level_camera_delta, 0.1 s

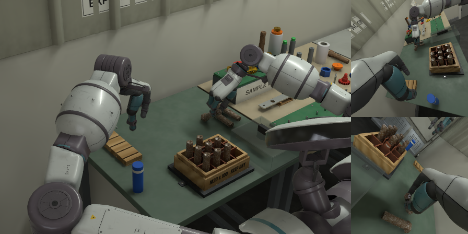R 193 1040 1643, -16 97 18, -80 -2 -60, 7, tips 21 36 153, 25 74 155, 9 54 80. L -87 872 1318, -1 100 0, -37 0 -93, 34, tips 21 -20 153, 21 -95 155, 9 -54 93. Base. Camera 1126, 2 55 84, 100 -3 0

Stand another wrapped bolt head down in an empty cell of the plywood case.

R500452500498503499493t502520494i503480493m500500499 L500501500t500500500i500501500m500500500 B500500500
